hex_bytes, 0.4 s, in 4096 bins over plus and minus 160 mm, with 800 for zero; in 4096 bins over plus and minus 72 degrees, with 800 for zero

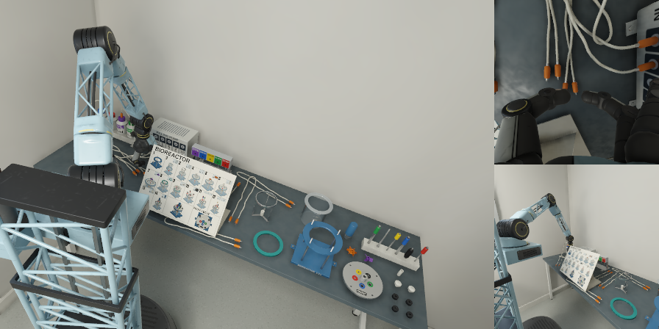R -338 1150 1337, 5 100 6, 66 -8 75, 17, tips 0 -22 158, 30 125 157, 0 18 160, -30 125 157. Base. Camera 2015, 11 62 78, 98 -17 0

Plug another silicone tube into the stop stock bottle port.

8026FB93C7CE823684E5C800800800800800800800800800800800800800800800
